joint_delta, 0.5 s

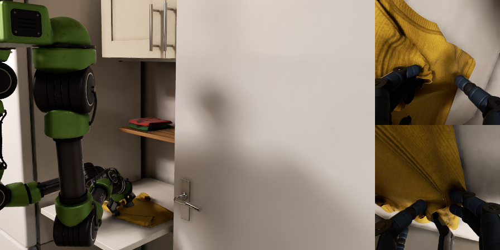R joints -42 1 97 -36 -43 -108, 512 126 891, 33 44 -84, -94 15 -30, 34, tips 0 -26 146, 12 25 146, -12 25 146. L joints -9 -11 108 -37 -28 -142, 572 200 906, 57 8 -82, 81 12 57, 52, tips 0 35 146, 12 -34 147, -12 -34 146. Torso joints 678. Camera -379 -1027 1492, 73 66 -17, 67 -74 2

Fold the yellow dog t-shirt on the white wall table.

R499499497497502503503t500500500i500506502m500501500 L508544458515503484501t500500500i500500500m500500500
